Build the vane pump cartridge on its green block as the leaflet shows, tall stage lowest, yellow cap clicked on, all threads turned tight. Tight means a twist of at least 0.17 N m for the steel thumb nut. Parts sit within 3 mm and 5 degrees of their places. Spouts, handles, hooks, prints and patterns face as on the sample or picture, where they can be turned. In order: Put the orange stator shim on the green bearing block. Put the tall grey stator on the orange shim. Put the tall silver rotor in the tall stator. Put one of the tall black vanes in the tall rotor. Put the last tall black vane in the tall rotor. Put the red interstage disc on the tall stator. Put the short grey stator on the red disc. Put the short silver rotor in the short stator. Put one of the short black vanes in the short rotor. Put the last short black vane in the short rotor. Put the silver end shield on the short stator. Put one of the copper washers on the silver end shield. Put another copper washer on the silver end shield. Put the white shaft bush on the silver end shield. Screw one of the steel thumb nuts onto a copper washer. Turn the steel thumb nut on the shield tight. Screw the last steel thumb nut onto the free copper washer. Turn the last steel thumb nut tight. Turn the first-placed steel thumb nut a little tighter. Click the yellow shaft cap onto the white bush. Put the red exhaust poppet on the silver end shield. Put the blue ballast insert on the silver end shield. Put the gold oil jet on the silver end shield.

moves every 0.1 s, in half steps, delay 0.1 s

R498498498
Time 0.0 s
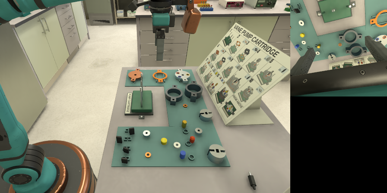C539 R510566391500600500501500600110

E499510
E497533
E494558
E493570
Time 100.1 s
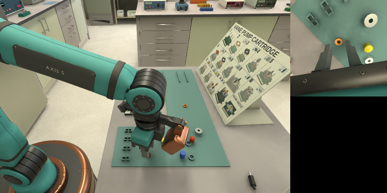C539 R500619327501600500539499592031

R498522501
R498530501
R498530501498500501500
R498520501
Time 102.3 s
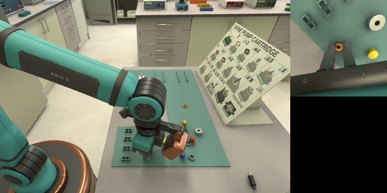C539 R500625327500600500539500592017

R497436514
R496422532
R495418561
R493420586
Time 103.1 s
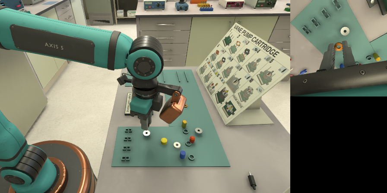C539 R499605344500600499539501592017

R490432619
R489440622
R489452627
R488462631
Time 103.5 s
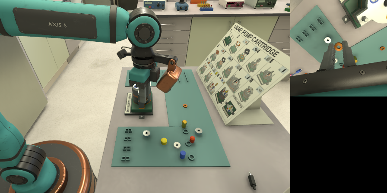C539 R497594364500600499539501592017

R487476634
R488486635
R490494635
R489500628
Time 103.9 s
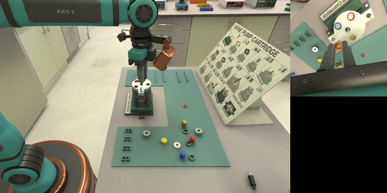C539 R496589385500600499539501592017

R491514597
R494526561
R497526528
R498516512
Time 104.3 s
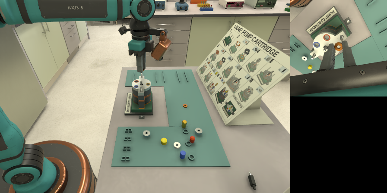C539 R494591402500600499539501592017

hold
hold
hold
hold
hold
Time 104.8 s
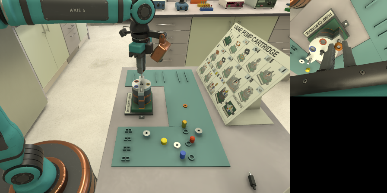C539 R494593404500600500539500592017

R498498496
hold
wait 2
R497504499
R497510499
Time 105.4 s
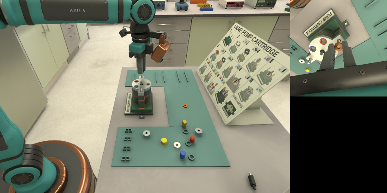C539 R494593404500600500539500592017

R497516499
R497518499
R497524499
R497526499
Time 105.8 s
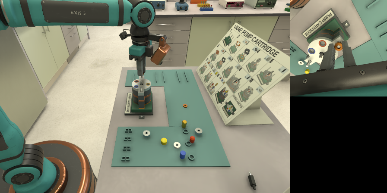C539 R494596404500600499539501592017

R497522499
hold
hold
hold
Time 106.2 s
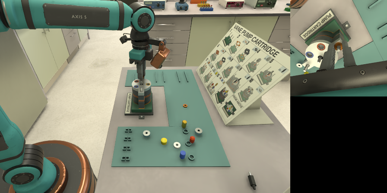C539 R494599404500600500539500592017

R497498499500500500510
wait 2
R499498498
R499496498
R499478498
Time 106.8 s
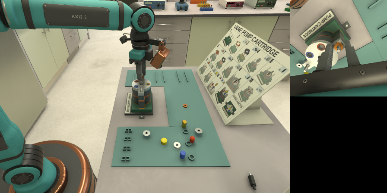C539 R494599404500600499539501592027

R503458497502500499504
R528446488
R557450476
R589480464
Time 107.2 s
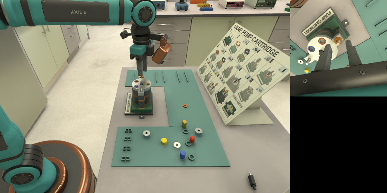C539 R497593403500600500539500592031

R607514456
R617544452
R617562452
R615572453
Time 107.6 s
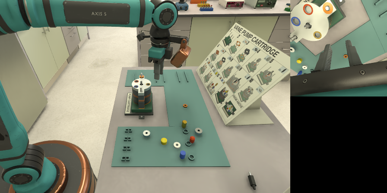C539 R514596396500600500539500592031

R612578452
R609580454
R599580458
R572574469
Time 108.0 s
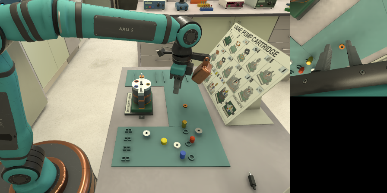C539 R533609389500600500539500592031

R542564482
R518542490
R505520496
hold
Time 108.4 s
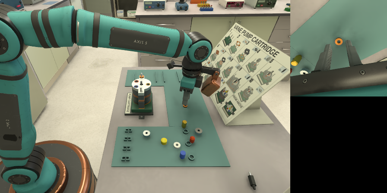C539 R540619386500600500539500592031

hold
hold
R497510499
R497522499
R497530499
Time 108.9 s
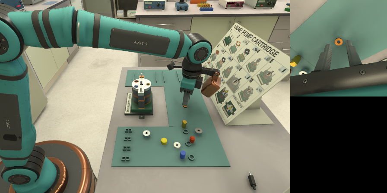C539 R540620386500600500539500592031

R499530498
R499522498
hold
hold
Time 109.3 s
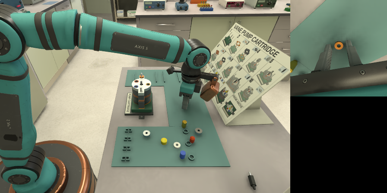C539 R540625386500600500539500592031

hold
R498498501500500500481
hold
hold
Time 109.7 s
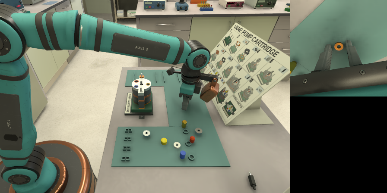C539 R540625386500600500539500592025

hold
hold
R499498498500500500493
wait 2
R497478499
R495456498
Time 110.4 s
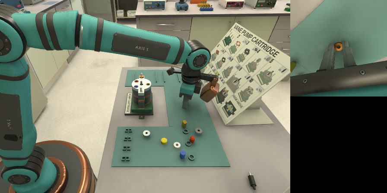C539 R540625386500600500539500592018

R481430495
R460416493
R430412489
R405412486
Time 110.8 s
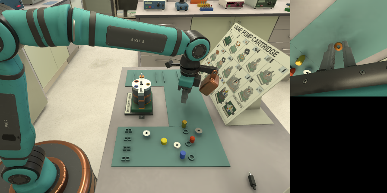C539 R537615385500600500539500592018

R388416483
R381418481
R378418480
R378422478
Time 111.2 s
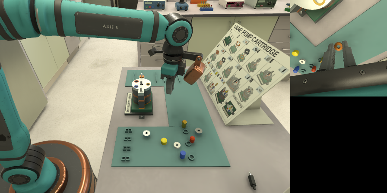C539 R519602383500600500539500592018

R374428480
R378442480
R404474484
R437506490
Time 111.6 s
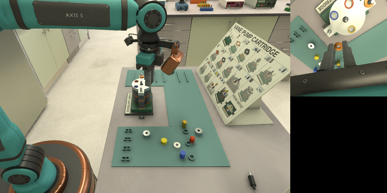C539 R500591380500600500539500592018

R470520495
hold
hold
hold
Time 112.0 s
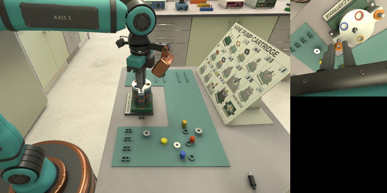C539 R494593379500600500539500592018

hold
R497498499
hold
R497500499
R497506499
R497512499
R497516499
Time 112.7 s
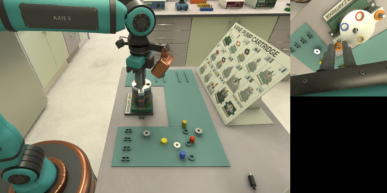C539 R494594379500600500539500592018

R497520499
R498526501
R498526501
hold
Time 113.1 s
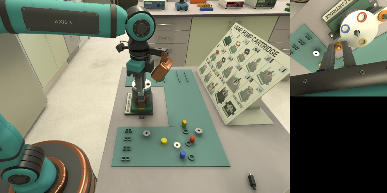C539 R494598379500600500539500592018

hold
R497500499
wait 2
R499500498500498500510
hold
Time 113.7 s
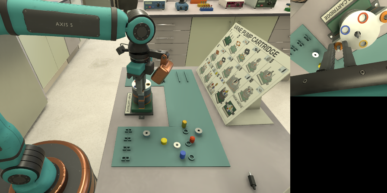C539 R494599379500600500539500592018

hold
hold
R497488499
R497466499
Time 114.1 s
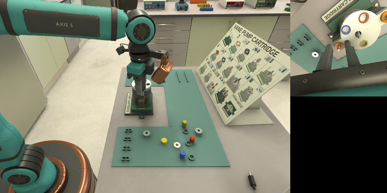C539 R494599379500600500538500592027

R507452486500502500507
R524450464
R543474437
R560508412500500500500
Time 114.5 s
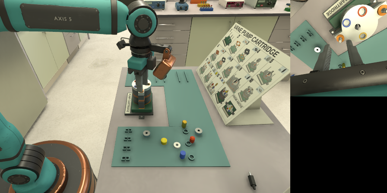C539 R496593376500600500539500592035

R569538397
R575556390
R574562388
R574566388
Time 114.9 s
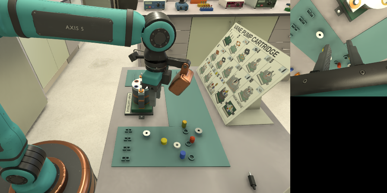C539 R508599360499600501539500592035

R575568390
R572570393
R560570412
R540568440
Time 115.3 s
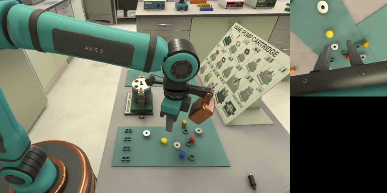C539 R520610342499600501539500592035

R521554467
R507532486
hold
hold
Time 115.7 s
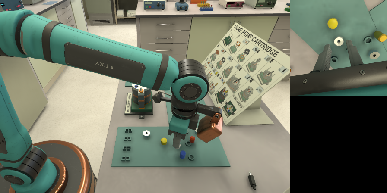C539 R524618336500600500539500592035

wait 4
R499498503
hold
hold
hold
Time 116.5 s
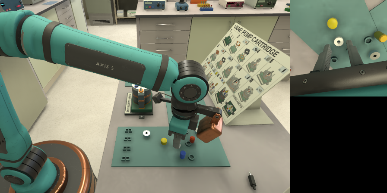C539 R524619336500600500539500592035

R498510501
R496522502
R496532502
R498532501
